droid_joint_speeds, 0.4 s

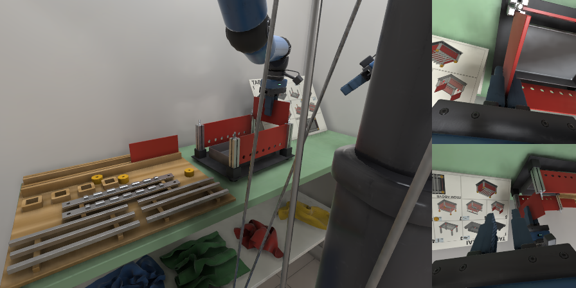R joints 47 2 109 48 -108 -78, 432 -361 251, 47 53 -70, -75 66 0, 26. L joints -39 36 55 -4 -89 65, 531 -128 162, 7 3 -100, -44 90 0, 7. Torso joints 845. Base. Camera -283 260 362, 91 -20 -35, -22 -98 0

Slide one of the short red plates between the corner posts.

[0.00, 0.00, 0.00, 0.00, 0.00, 0.00, 0.72, 0.00, 0.14, -0.66, 0.00, 0.52, 0.04, 1.00, 0.000, 0.000, 0.000, 0.000]
